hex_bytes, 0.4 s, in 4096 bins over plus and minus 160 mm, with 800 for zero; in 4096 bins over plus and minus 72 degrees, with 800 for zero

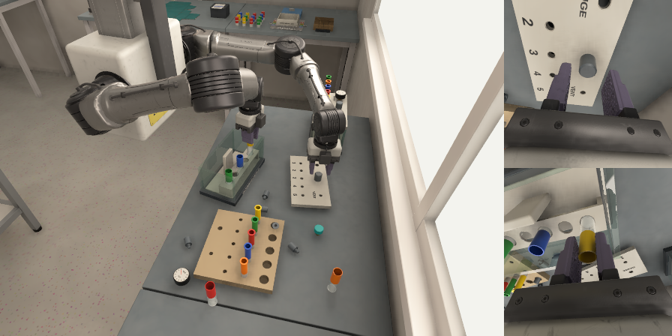R -2 613 831, 0 100 0, 49 0 87, 21. L 221 668 739, 0 100 0, 100 0 -7, 42. Base. Camera 739, 0 67 74, 100 -1 0

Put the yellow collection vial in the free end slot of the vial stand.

8008009038007FF7A8CE58008008008008008008DB800800800
